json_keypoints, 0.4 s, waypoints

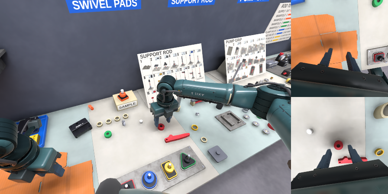R 478 -189 49, 0 -1 -100, 17 -98 0, 52. L 329 219 111, 8 -3 -100, -25 -97 1, 44. Base. Camera 112 -20 540, 74 -18 -65, -23 -97 0
{"right": {"points": [478.9, -188.8, 169.0, 472.2, -153.8, 48.9, 484.7, -225.1, 49.2]}, "left": {"points": [319.3, 222.9, 230.8, 320.7, 188.1, 111.5, 336.5, 250.4, 110.8]}, "base": [0.0, 0.0, 0.000]}

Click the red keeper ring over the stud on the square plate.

{"right": {"points": [479.1, -188.8, 169.7, 472.4, -153.8, 49.5, 485.0, -225.2, 49.9]}, "left": {"points": [340.0, 295.3, 233.3, 335.8, 263.9, 113.1, 347.6, 327.1, 113.4]}, "base": [0.0, 0.1, 0.000]}
